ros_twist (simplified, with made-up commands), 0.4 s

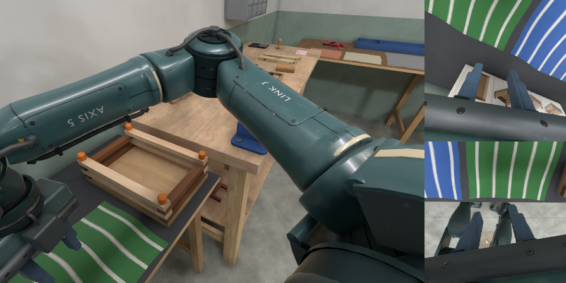R 352 39 193, 0 0 -100, 58 -82 0, 41. L 518 155 192, 0 0 -100, -58 82 0, 40. Base. Head -39 38. Camera 96 -54 530, 61 -50 -61, -63 -78 0

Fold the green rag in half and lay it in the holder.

right_twist: {linear: {x: 0.000, y: 0.000, z: 0.000}, angular: {x: 0.00, y: 0.00, z: 0.00}}
right_gripper: {position: 0.041}
left_twist: {linear: {x: 0.000, y: 0.000, z: 0.000}, angular: {x: 0.00, y: 0.00, z: 0.00}}
left_gripper: {position: 0.040}
cmd_vel: {linear: {x: 0.008, y: 0.069}, angular: {z: -0.449}}
head: {pan: 0.00, tilt: 0.00}
